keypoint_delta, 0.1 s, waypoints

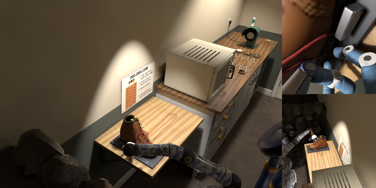R -7 1195 1171, 4 70 71, -71 52 -48, 26, tips 0 28 102, 15 8 147, -15 9 147. Base. Camera 2038, 3 54 84, 100 -5 0

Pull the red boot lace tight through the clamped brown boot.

R504500502500503497506498502t500500498i500500500m500500500 B500500500
